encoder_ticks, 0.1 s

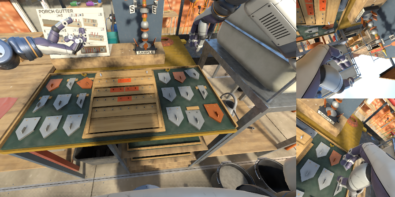R joints 92 48 -59 104 69 -98 48, 571 -228 340, 0 0 -100, 100 0 0, 26, tips 15 26 125, 24 67 125, 6 67 125, -10 40 66, -21 39 60. L joints 79 72 -69 110 -49 20 -29, 611 211 406, 63 -58 52, -23 51 83, 26, tips 15 -26 124, 24 -68 125, 7 -68 125, -10 -40 66, -21 -39 59. Torso joints 730. Base. Camera 127 -6 558, 65 -5 -76, -8 -100 0
3096,2597,1371,3232,2831,932,2597,26,15,26,125,24,67,125,6,67,125,-10,40,66,-21,39,60,2948,2866,1259,3298,1485,2278,1721,26,15,-26,124,24,-68,125,7,-68,125,-10,-40,66,-21,-39,59,730,0,0,2048

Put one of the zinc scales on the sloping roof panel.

3098,2595,1372,3231,2832,930,2597,26,15,26,125,24,67,125,6,67,125,-10,40,67,-20,39,60,2947,2902,1233,3305,1306,2458,1636,26,15,-27,125,23,-67,125,7,-68,125,-10,-40,66,-21,-40,59,729,0,0,2048
